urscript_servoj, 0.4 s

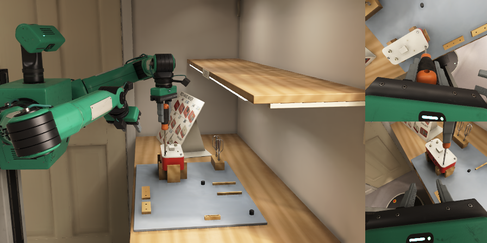R joints 106 64 -92 138 -76 43 1, 420 -96 252, 20 74 -64, 96 -27 -1, 46. L joints 109 21 -88 97 -72 96 -136, 532 18 264, 0 1 -100, -55 -84 0, 33. Torso joints 607. Base. Camera 595 -1499 577, 0 98 -21, 100 -1 -1
servoj([1.8568, 1.1119, -1.5976, 2.4115, -1.3228, 0.7566, 0.0150]) # right
rq_move(148) # right
servoj([1.8990, 0.3620, -1.5425, 1.6952, -1.2498, 1.6775, -2.3698]) # left
rq_move(180) # left
set_torso([0.607])
set_base([0.000, 0.000, 0.0000])

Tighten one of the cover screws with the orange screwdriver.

servoj([1.8567, 1.1119, -1.5979, 2.4122, -1.3239, 0.7562, 0.0160]) # right
servoj([1.9593, 0.3627, -1.6133, 1.6911, -1.2022, 1.6221, -1.6090]) # left
rq_move(202) # left
set_base([0.000, 0.000, 0.0001])
